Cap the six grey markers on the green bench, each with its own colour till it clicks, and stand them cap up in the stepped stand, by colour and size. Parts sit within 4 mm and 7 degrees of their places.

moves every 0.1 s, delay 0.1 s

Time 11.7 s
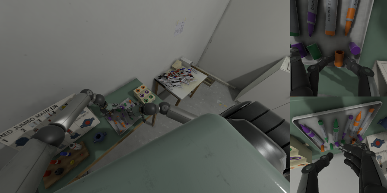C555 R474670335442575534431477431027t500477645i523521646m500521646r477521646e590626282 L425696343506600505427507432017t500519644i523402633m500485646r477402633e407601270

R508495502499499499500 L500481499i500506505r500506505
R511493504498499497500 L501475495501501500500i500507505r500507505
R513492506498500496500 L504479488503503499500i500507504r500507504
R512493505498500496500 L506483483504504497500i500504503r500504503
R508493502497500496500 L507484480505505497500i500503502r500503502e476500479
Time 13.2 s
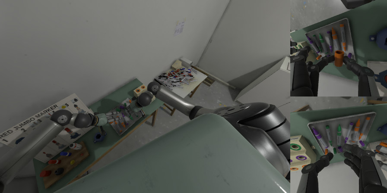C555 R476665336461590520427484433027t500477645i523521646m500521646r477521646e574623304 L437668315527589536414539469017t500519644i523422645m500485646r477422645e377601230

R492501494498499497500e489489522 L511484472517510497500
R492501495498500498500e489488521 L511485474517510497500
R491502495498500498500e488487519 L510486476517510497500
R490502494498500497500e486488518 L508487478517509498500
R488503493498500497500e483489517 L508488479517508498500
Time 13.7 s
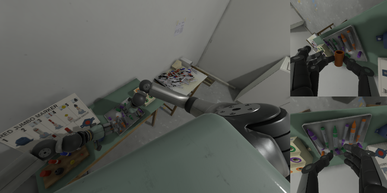C555 R471666333466592517427485433027t500477645i523521646m500521646r477521646e567617316 L442660301541573555413549500017t500519644i523422645m500485646r477422645e370595202

R486504492498500497500e480490515 L508489479518508499500
R482506491498500497500e476489514 L507489480520508499500
R478509488497499497500e472488514 L507488481522508500500
R475513487497499497500e470488514 L506489483525508500500
R475516487498500497500e471488511 L504490486529507501500
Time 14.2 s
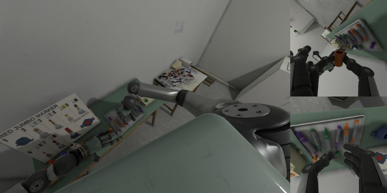C555 R461671328471595513427487433027t500477645i523521646m500521646r477521646e556611324 L446653291551549570416544531017t500519644i523422645m500485646r477422645e369585185

R479520488e475488509 L499493495531506502500
R485522491499500499500e483491506 L494498508530504503500
R491521495e490498500 L492502516523503502500
R496517498 L493504519515502501500
R500510499 L495503515507500501500
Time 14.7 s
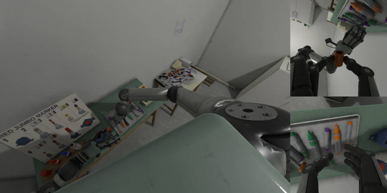C555 R451682324475596511426488434027t500477645i523521646m500521646r477521646e544607328 L444651293558513581419519555017t500519644i523422645m500485646r477422645e374591182

R502504499
hold
L501499499
R501499499
hold
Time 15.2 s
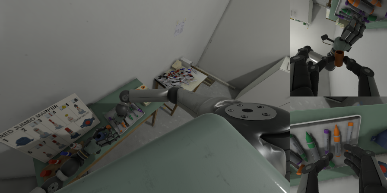C555 R451684323474596511426488434027t500477645i523521646m500521646r477521646e544608327 L443652296557510581418517555017t500519644i523422645m500485646r477422645e375594184

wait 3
L502500500
R502499500 L502500500
hold
L502499499
hold
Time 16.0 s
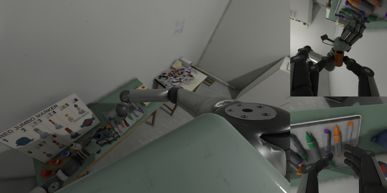C555 R452684323474596511426488434027t500477645i523521646m500521646r477521646e544608327 L443652296557510581418517555017t500519644i523422645m500485646r477422645e375595184

R501500499500500499500
R500507498497500495500
R499515497494501491500
R499519497494501490500
R500518498495501492500
R501515499
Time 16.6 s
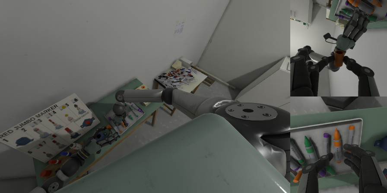C555 R451690322485599504425492435027t500477645i523521646m500521646r477521646e535607325 L443652296557510581418517555017t500519644i523422645m500485646r477422645e375595183

R502511499499500499500
R503507499
R501503500
R501502500
R501503499
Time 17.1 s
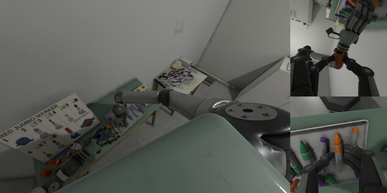C555 R451696322489599502424493435027t500477645i523521646m500521646r477521646e532608324 L443652296557510581418517555017t500519644i523422645m500485646r477422645e375595183

R501503499
R501502500
hold
hold
R501501500500500500500
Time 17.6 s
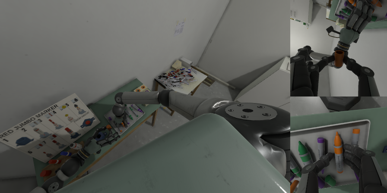C555 R451697322489599502424493435026t500477644i523521646m500521646r477521646e532609324 L443652296557510581418517555017t500519644i523422645m500485646r477422645e375595184

Rt500499501
Rt500500501i500499500m500499500r500499500
Rt500504500i500495500m500495500r500495500
Rt500507500i500492500m500492500r500492500
Rt500505500i500500501m500500501r500500501
Rt500507498i500497499m500497499r500497499
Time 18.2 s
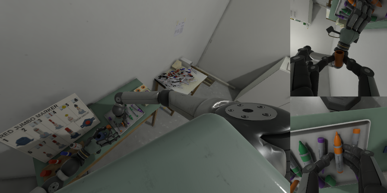C555 R451697323489599502424493435020t500479645i523518647m500518647r477518647e532609324 L443652296557510581418517555017t500519644i523422645m500485646r477422645e375595184

Rt500517493i500492497m500492497r500492497
Rt500525487i500486494m500486494r500485494 Lm500538477
R501500499t500525487i500485494m500486494r500485494
R502498499t500525487i500484494m500485494r500484494
R502488500500501501500
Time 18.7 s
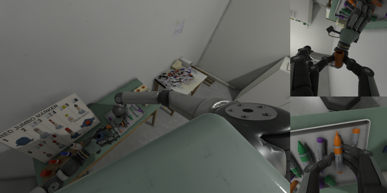C555 R451697322489599502424493435015t500483643i523516646m500517646r477516646e532609323 L443652296557510581418517555017t500519644i523422645m500485646r477422645e375595184

R503477501500504503500
R508475503498512507500
R515479506495521512500
R521484510493525515500
R524487512492526515500 L502499501500501500500
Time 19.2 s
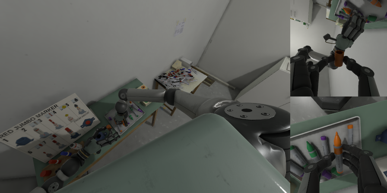C555 R455688324479598501415483451015t500483643i523516646m500516646r477516646e544609325 L443652296557510581418517555017t500519644i523422645m500485646r477422645e376595184

R526489513490526515500 L498499506500502500500
R526490514489526516500 L498499513500503500500
R529491516486527517500 L510500526501504500500
R532492517483528518500 L526500538501505500500
R535493519481528518500 L534500543500505500500
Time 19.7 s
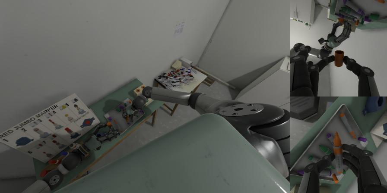C555 R467682332452588500412452504015t500483643i523516646m500516646r477516646e577612319 L444652303561509579421517559017t500519644i523422645m500484646r477422645e376598188

R536494520478528519500 L537500542500504500500
R537495520475527520500 L537501540500504500500
R538496520472526521500e535490479 L537501539500504500500
R537498519469523520500 L537502538500503500500
R536500519468521520500 L538503537500503500500
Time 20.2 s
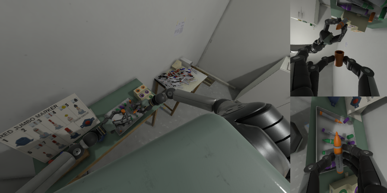C555 R486678343424565498451444567015t500483643i523516646m500516646r477516646e601607305 L463653325567508573426517566017t500519644i523422645m500485646r477422645e384614208

R532501518468518519500 L538504536500503500500
R531503517467516519500 L539505536499503500500e526512546
R526505514469512517500 L540506535499503500500
R521507511473509514500 L539507534500503500500
R514507508478506512500 L538509529500503500500
